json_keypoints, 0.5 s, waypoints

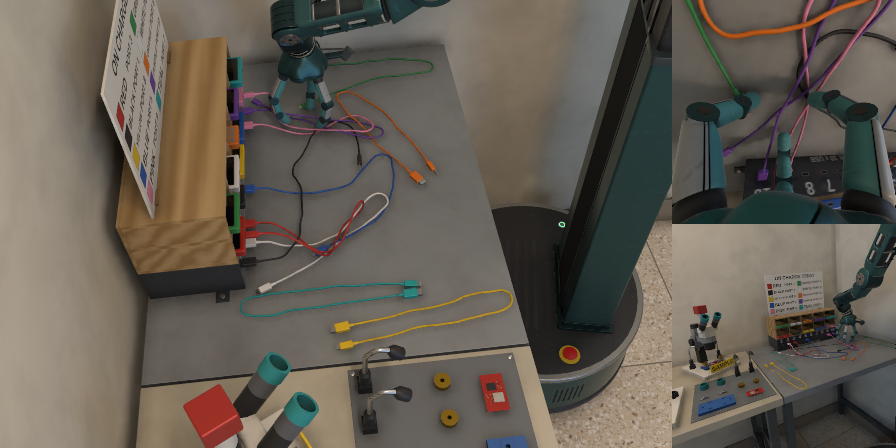R 525 0 23, 1 20 -98, 7 98 21, 63, tips 0 -40 152, 35 20 152, -35 20 152. Base. Camera 245 1081 1058, 13 -61 -78, -99 -14 -6
{"arm": {"points": [523.8, -25.0, 140.9, 522.5, -41.2, 14.9, 528.2, 40.3, 32.0], "thumb": [0.0, -39.9, 152.4], "index": [34.8, 20.1, 152.4], "middle": [-34.5, 19.9, 152.4]}, "base": [0.0, 0.0, 0.000]}

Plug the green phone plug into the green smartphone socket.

{"arm": {"points": [517.0, -17.0, 176.8, 515.6, -33.7, 50.6, 521.5, 49.0, 68.1], "thumb": [0.0, -40.5, 152.9], "index": [34.9, 20.2, 152.3], "middle": [-34.9, 20.2, 152.4]}, "base": [0.1, 0.0, 0.000]}
